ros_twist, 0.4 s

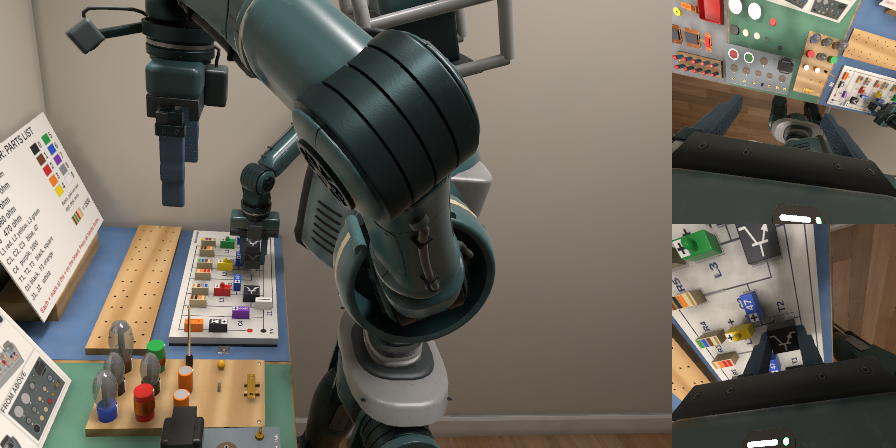R 222 -376 63, 0 0 -100, -100 0 0, 35. L 313 162 502, 0 0 -100, 0 -100 0, 110. Base. Camera 241 694 724, -17 -87 -45, -98 13 13

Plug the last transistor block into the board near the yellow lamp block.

right_twist: {linear: {x: -0.001, y: -0.001, z: -0.070}, angular: {x: 0.00, y: 0.00, z: 0.00}}
right_gripper: {position: 0.000}
left_twist: {linear: {x: 0.000, y: 0.000, z: 0.000}, angular: {x: 0.00, y: 0.00, z: 0.00}}
left_gripper: {position: 0.110}
cmd_vel: {linear: {x: 0.000, y: 0.000}, angular: {z: 0.000}}
